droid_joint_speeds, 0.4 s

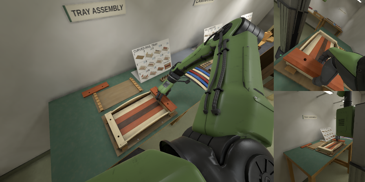R joints -61 131 89 50 42, 400 -356 84, -2 -3 -100, -17 99 -3, 53, tips 15 13 124, 24 81 126, 7 81 125, -10 38 59. Torso joints 753. Base. Head -23 52. Camera 120 -30 642, 57 -24 -78, -39 -92 0

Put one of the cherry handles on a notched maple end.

[0.00, 0.00, 0.00, 0.00, 0.00, 0.60, 0.000, 0.000, 0.000, 0.000, 0.000, 0.000, 0.000, 0.000, 0.000, 0.000, 0.000, 0.000, 0.002, 0.000, 0.000, 0.000, 0.00, 0.00]
